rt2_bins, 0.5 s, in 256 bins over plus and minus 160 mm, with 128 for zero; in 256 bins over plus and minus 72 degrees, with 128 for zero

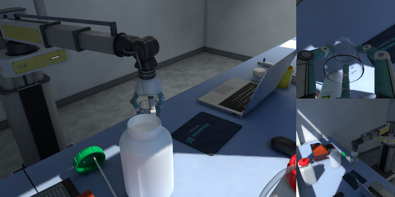R 813 182 101, 0 0 -100, 87 50 0, 63, tips 0 -42 146, 32 19 146, -34 21 146. Camera 1446 -327 593, -69 55 -47, 65 76 -7

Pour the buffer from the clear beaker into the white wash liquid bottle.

0 128 129 168 128 128 128 168 128 128 128 128 128 128 128 127 128
